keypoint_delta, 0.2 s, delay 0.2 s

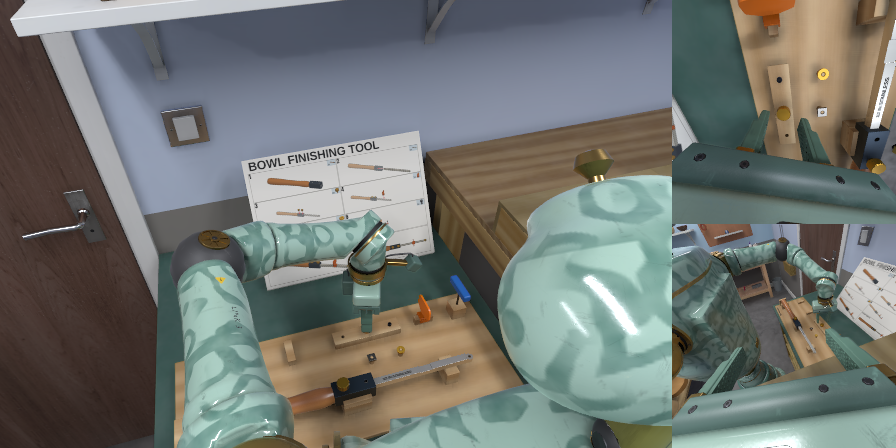R 430 395 408, -91 40 -4, -6 -4 100, 110. L 36 729 585, 0 100 0, -8 0 -100, 40. Base. Camera 1664, -2 64 77, 100 3 0

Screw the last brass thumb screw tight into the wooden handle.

R500500500 L499519500500500508499500494 B500500500
